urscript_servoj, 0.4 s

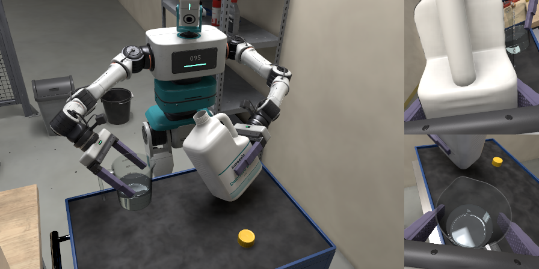R joints 67 52 -33 56 -81 89 -61, 618 -378 95, 38 64 -67, 86 -51 0, 115. L joints 84 12 -81 57 -63 30 -62, 696 -125 129, 43 -83 -36, -88 -29 -37, 117. Torso joints 373. Camera 1402 -528 791, -75 35 -56, 39 92 4
servoj([1.1632, 0.9030, -0.5844, 0.9698, -1.4135, 1.5574, -1.0701]) # right
rq_move(25) # right
servoj([1.4701, 0.2033, -1.4183, 0.9906, -1.1064, 0.5275, -1.0841]) # left
rq_move(21) # left
set_torso([0.373])

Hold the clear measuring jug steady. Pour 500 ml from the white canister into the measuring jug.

servoj([1.1574, 0.9075, -0.5827, 0.9805, -1.4112, 1.5560, -1.0656]) # right
rq_move(45) # right
servoj([1.2629, 0.2564, -1.1755, 0.9958, -0.8996, 0.6299, -1.2920]) # left
rq_move(41) # left
